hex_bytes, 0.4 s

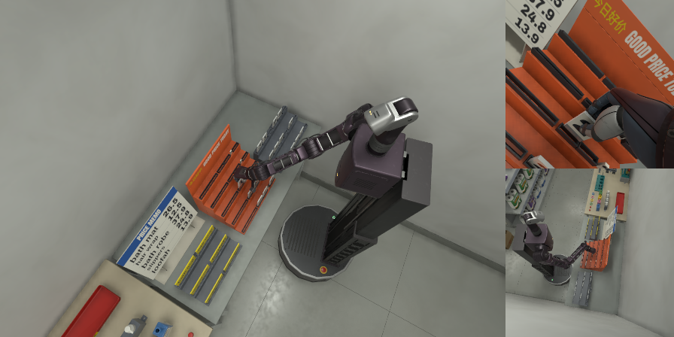R -71 1295 577, -5 100 3, -91 -6 40, 1, tips 13 32 104, 19 46 105, 5 44 105, -9 36 47, -18 35 43. Base. Camera 1483, -1 90 45, 100 1 0

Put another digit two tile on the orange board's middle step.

8008018838077FB7F7FFF800800800800800800800800800800800800800800800800800800
